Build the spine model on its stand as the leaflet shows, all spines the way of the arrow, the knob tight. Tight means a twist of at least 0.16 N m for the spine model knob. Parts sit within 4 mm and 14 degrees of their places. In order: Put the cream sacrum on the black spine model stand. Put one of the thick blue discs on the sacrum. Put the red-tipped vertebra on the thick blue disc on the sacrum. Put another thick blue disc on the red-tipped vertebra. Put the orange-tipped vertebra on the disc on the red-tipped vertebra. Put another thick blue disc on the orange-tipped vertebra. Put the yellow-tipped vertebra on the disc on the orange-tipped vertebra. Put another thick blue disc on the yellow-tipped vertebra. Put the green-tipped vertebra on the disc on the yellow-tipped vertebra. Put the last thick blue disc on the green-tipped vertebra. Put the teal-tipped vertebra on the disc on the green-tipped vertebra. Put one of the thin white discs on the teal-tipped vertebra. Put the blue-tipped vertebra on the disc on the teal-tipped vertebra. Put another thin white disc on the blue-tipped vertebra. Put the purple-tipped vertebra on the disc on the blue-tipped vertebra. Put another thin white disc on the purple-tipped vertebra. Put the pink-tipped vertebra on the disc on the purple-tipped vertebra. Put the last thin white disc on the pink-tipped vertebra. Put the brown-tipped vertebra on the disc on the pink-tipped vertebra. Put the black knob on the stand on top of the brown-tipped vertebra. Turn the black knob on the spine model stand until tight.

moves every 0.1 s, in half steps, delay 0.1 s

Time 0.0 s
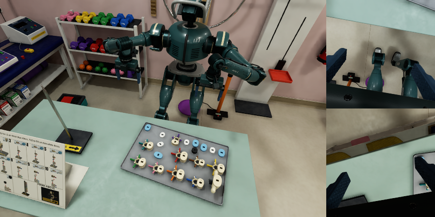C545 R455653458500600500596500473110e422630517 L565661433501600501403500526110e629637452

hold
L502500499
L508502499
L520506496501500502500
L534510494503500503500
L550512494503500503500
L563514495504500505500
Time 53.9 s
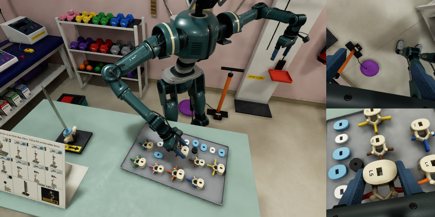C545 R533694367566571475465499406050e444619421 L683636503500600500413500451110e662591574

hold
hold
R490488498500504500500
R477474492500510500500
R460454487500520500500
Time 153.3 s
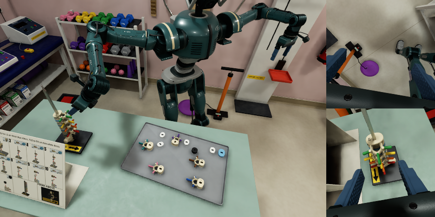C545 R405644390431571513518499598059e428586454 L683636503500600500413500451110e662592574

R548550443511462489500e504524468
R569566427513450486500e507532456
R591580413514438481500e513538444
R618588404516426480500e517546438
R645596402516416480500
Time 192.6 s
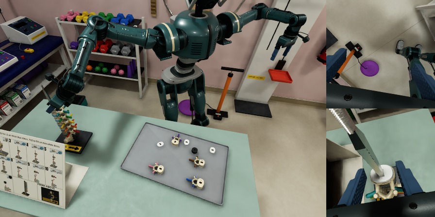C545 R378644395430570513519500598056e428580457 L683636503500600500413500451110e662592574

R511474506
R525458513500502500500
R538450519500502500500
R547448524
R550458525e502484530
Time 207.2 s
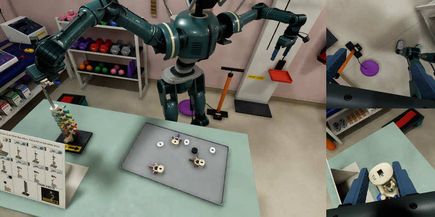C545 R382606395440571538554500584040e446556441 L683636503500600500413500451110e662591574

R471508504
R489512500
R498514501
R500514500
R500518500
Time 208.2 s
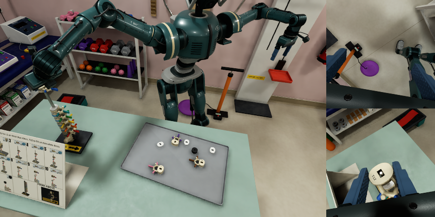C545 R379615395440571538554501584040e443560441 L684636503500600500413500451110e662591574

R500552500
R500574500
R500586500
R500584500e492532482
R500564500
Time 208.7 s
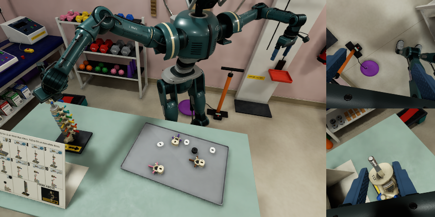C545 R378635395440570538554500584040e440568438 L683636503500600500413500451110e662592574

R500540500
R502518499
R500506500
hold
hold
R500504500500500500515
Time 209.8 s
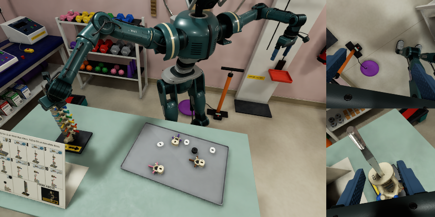C545 R379640395440570538554501584054e440570436 L683636503500600500413500451110e662592574

R512480493
R521464489500502500500
R530448483
R536442478
R538442477
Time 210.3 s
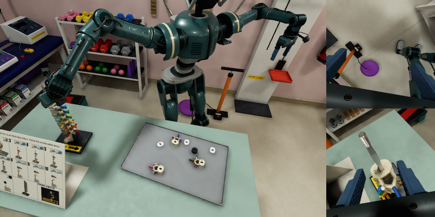C545 R384631392440570538555501584054e442566437 L683636503500600500413500451110e662592574

R533456480
R526474485500502500500
R517488489
R507496495
hold
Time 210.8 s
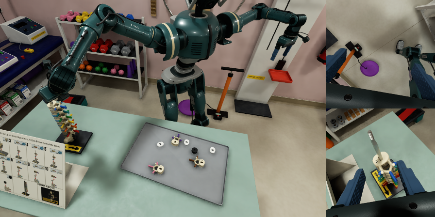C545 R391623388440570539555501583054e444563435 L683636503500600500413500451110e662592574

hold
hold
R500494500e505490496 L500494500e498488501
R500480500e505474496 L500478500e498474501
R500462500e502462499 L500462500e500462500
R500452500e500458500 L500452500e502460499
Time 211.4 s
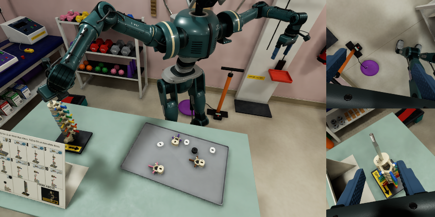C545 R391619388440570539555501583054e445559435 L684632503500600500413500451110e662587574

R500452500e501458502 L500452500e502462499
R500458500e500460500 L500458500e500462500
R500472500e498464496 L500474500e499460503
L500490500e497472503
Le499494503
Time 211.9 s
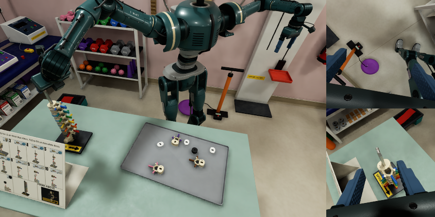C545 R391610388440570539555501583054e445549435 L684623503500600500413500451110e662577574

hold
hold
hold
R507506497500494500500
R517514493502486499500
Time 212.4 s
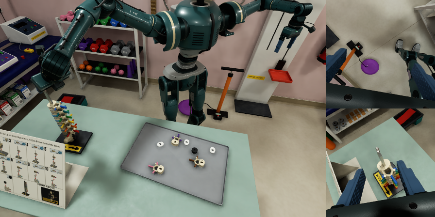C545 R391611388440570538554501584054e445549435 L683623503500600500413500451110e662578574

R529526488503476501500
R540534481501468502500
R554546475500456500500
R564554473500448500500
R571556472500444500500
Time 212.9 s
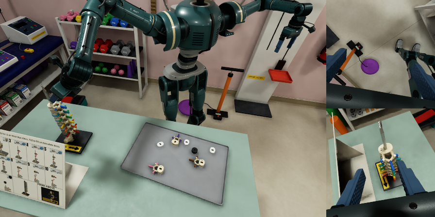C545 R403621382430569517523500597054e445546438 L683623503500600500413500451110e662578574

R575556472499444498500
R580556475498442496500
R582556478500442496500
R581554481501444497500
R584556484501442497500
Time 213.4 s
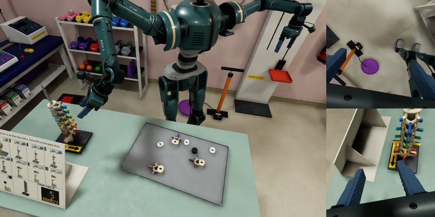C545 R423635376431570480472500596054e445546439 L683623503500600500413500451110e662578574

R586556487500442496500
R587554491500442496500
R586554494501442497500
R588556497501442497500
R590558501502442499500
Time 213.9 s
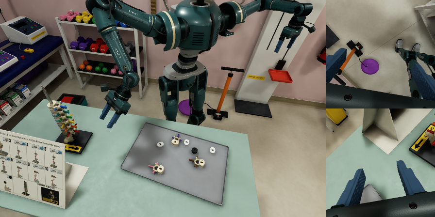C545 R446650373452572449427500568054e442552437 L683623503500600500413500451110e662578574

R589558506502444499500
R590560507502442499500
R590562512502442499500
R589564516499442498500
R589566521499442498500
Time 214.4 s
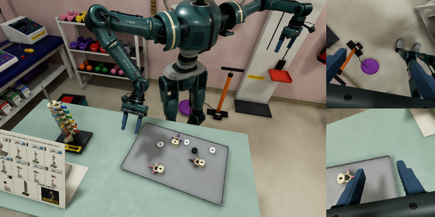C545 R470666376484573433403499523054e438566432 L683623503500600500413500451110e662578574

R589566525498442501500
R588568528498444501500
R587570531497444499500
R580568531497446497500
R567560530497454497500
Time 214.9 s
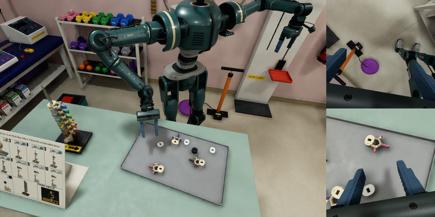C545 R493685383518572433404499472054e435588430 L683623503500600500413500451110e662578574

R555550527497464499500
R538534519497474499500
R525522513499482498500
R511510506
R503504503500498500500
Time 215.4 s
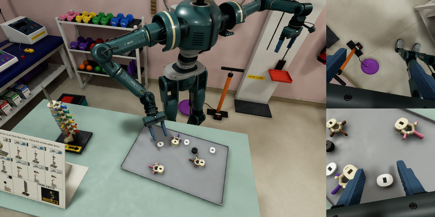C545 R502693387533570437412499452054e435598432 L683623503500600500413500451110e662578574

hold
hold
R499514498
R499530498500502500500
R499540498500504500500
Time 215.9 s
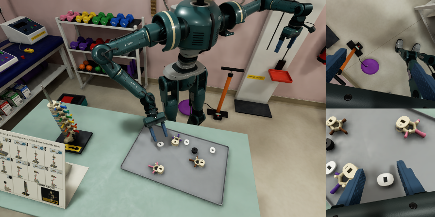C545 R502696387533570437412499452054e435601433 L683623503500600500413500451110e662578574

R500542500
R500538500
R498534501
R500530500
R500528500
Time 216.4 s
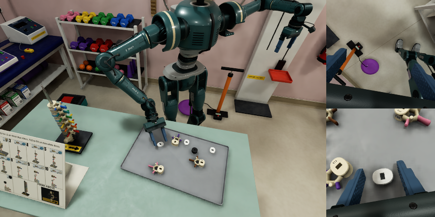C545 R502706387532570437412498453054e437611435 L683623503500600500413500451110e662578574

R500516500
hold
hold
R500500500500500500495
hold
R500500500500500500495
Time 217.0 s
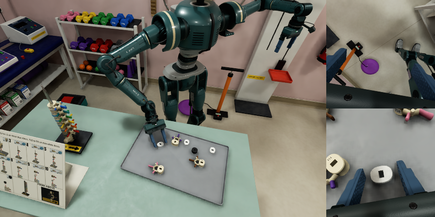C545 R502708387532570437412498453049e437613435 L683623503500600500413500451110e662578574

hold
R500500500500500500495
hold
R500500500500500500495
hold
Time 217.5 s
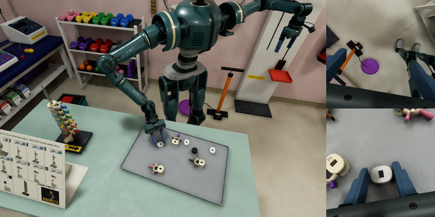C545 R502708387532570437412498453038e437613435 L683623503500600500413500451110e662578574

R500500500500500500495
hold
R500496500500500500495
R500482500
R500466500
R500452500
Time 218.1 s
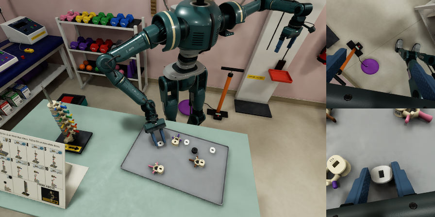C545 R502706387532570437412499453037e437611435 L683623503500600500413500451110e662578574

R500444500
R500448500
R502460499
R502478499
hold
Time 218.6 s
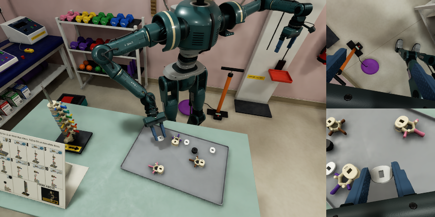C545 R502693387532570437412498453037e435599432 L683623503500600500413500451110e662578574

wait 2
R497500499
R491496489500504500500
R476490469500510500500
R459482450500518500500
R444474435500524500500
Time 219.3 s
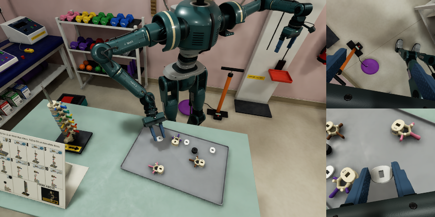C545 R498692383529570435409499458037e435596431 L683623503500600500413500451110e662578574

R431466425500530500500
R423458422500532500500
R415452423501534502500
R412446426501536502500e497452508
R411440433500538500500
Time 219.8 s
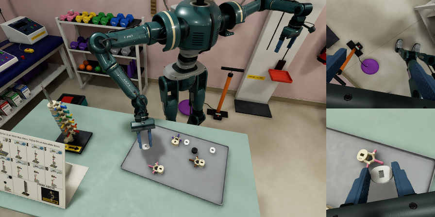C545 R481683366512570430402499481037e436585430 L683623503500600500413500451110e662578574

R407436439498540501500
R404434447498540501500e499456513
R405430455500542500500e497458519
R402424463500544500500e498460520
R397420472501546502500e500460520
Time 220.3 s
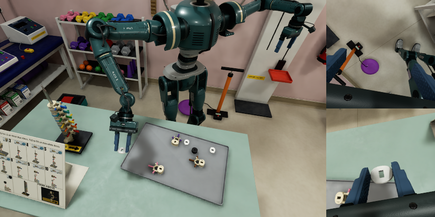C545 R454663350484570430402499521037e435572435 L683623503500600500413500451110e662578574

R392414481500548500500e498464525
R384404493500556500500e494470531
R374394510500564500500e489478540
R369390529500568500500e487486540
R377396548500568500500e484500539
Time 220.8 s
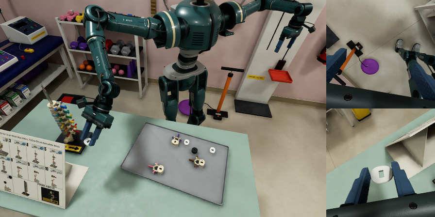C545 R423638349453570446425500566037e433564444 L683623503500600500413500451110e662578574

R389406562500566500500e485504537
R401414574500566500500e489502531
R415424582501562502500e490504528
R428434587501558502500e492502527
R441444592501554502500e493498529
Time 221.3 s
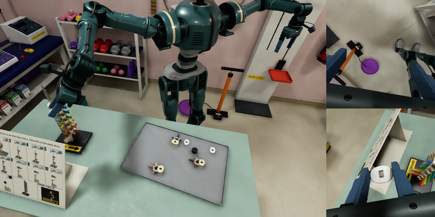C545 R398615367432571481473501596037e430565453 L683623503500600500413500451110e662578574

R452452592501550502500e496490528
R464462585501544502500e496492528
R476470576501538502500e498492527
R485480561500528500500e499494522
R491488541500518500500
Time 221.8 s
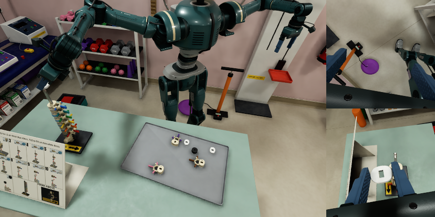C545 R388605390429570509513501599037e429563460 L683623503500600500413500451110e662578574

R497494519
hold
hold
R497502499
R486508502
R471516504
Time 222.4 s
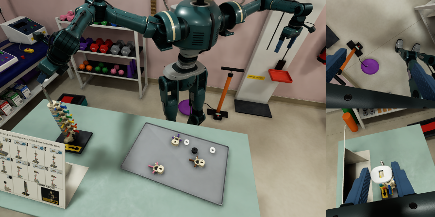C545 R387604394430570512518501598037e429562462 L683623503500600500413500451110e662578574

R461522506
R459522506
R474520505
R488516503
R498514501
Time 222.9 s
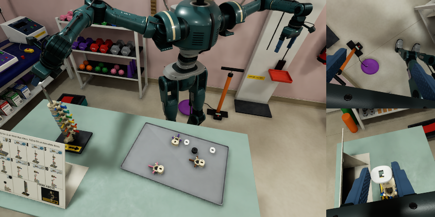C545 R378609395430571512518501598037e429563462 L683623503500600500413500451110e662578574

R500514500
R502516499
R500520500
R500522500
R500524500
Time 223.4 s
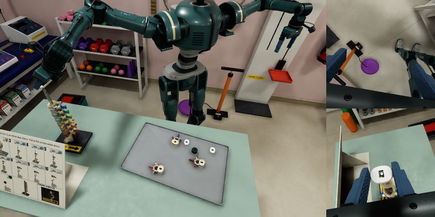C545 R378614395430570512518501598037e428564461 L683623503500600500413500451110e662578574

R500526500
R500528500
R500538500
R500552500
R502568499
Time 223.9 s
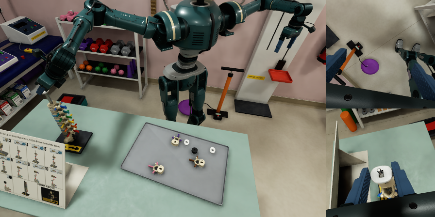C545 R378621395430570512518501598037e428566461 L683623503500600500413500451110e662578574

R502574499
R500558500
R500538500
R500516500
R500506500
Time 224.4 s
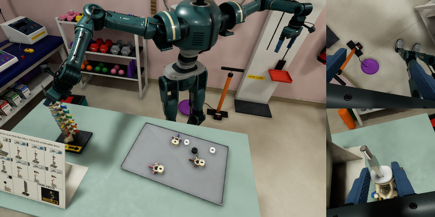C545 R378636395430570512518501598037e428569456 L683623503500600500413500451110e662578574

hold
hold
R500502500500500500515
hold
hold
R500500500
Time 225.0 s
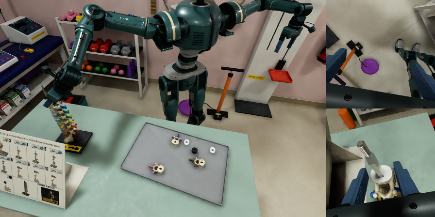C545 R378637395430570512518501598052e428569456 L683623503500600500413500451110e662578574

R506490500
R519474499
R535454500500502500500e499492518
R553438502
R570448496500496500500
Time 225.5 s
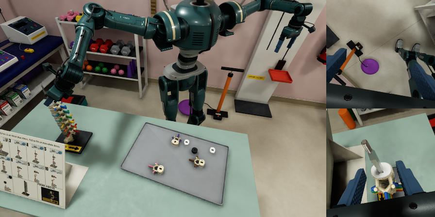C545 R383630395430570513518501598052e428567459 L683623503500600500413500451110e662578574

R587484489502488499500
R598520485501480497500
R602544480501474497500
R601554481500470496500
R601556483500470496500
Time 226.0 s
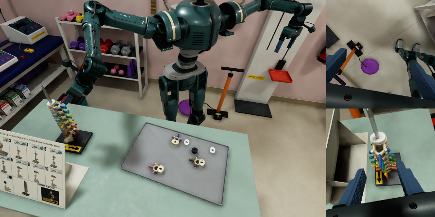C545 R407631391429571502503500600052e428567458 L683623503500600500413500451110e662578574

R605556486501470497500e500524470
R603556487501470497500e501530462
R603554487501470497500
R604554489499470498500
R605554492499468498500
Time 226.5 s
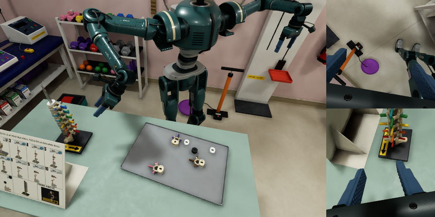C545 R435645387433572483475500597052e429574447 L683623503500600500413500451110e662578574

R604552495500468500500
R604552495502470499500
R605554497502470499500
R605554497500468500500
R607554500500468500500
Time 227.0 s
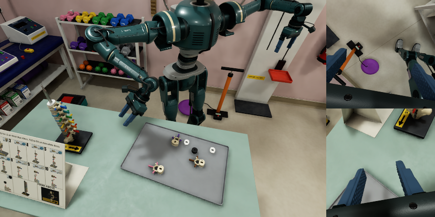C545 R462660385441573465449499586052e435589431 L683623503500600500413500451110e662578574

R605554501498468501500
R604556504498468501500
R603558506500470500500
R603558506500470500500e561574459
R603558508498470501500e565572464
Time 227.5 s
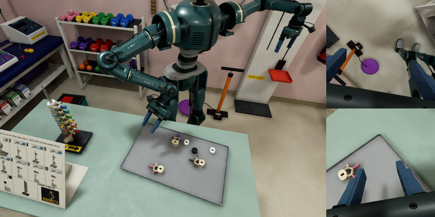C545 R487673386451572451429500570052e445606421 L683623503500600500413500451110e662578574

R602558509498470501500e568570471
R597560513498470501500e568566480
R590558512498472501500
R574548510498478501500
R553534508499486498500
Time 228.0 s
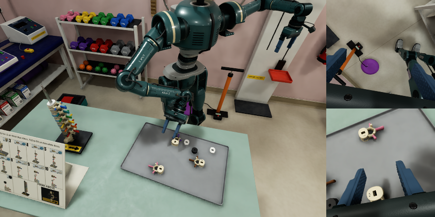C545 R515690388466570438412499547052e465626413 L683623503500600500413500451110e662578574

R530520505499492498500
R512508502500496500500
hold
hold
R500500500
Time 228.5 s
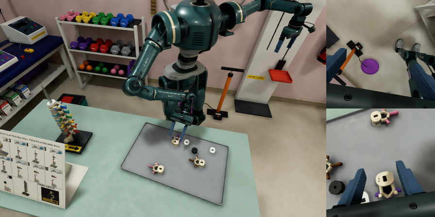C545 R521693389470570436409499542052e468628413 L683623503500600500413500451110e662578574

R500502500
R500512500500496500500
R502526499500490500500
R500536500500490500500
R500542500500490500500
R500540500
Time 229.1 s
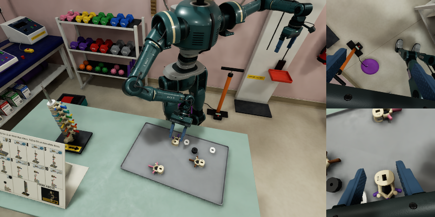C545 R521699389473570434407499537052e468630414 L683623503500600500413500451110e662578574

R500536500
R501532502
R500528500
R500516500
hold
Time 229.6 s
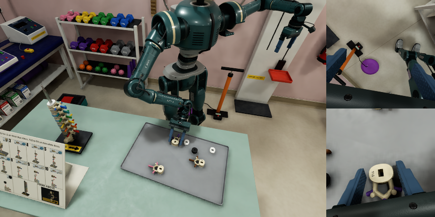C545 R521708389474570433406499535052e470633416 L683623503500600500413500451110e662578574

hold
R500500500500500500493
hold
R500500500500500500493
hold
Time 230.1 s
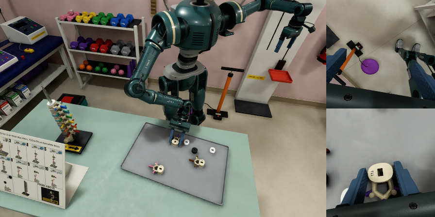C545 R521708389474570433406499535040e470633416 L683623503500600500413500451110e662578574

R500500500500500500493
hold
R500496500500500500493
R500482500500500500504
R500466500
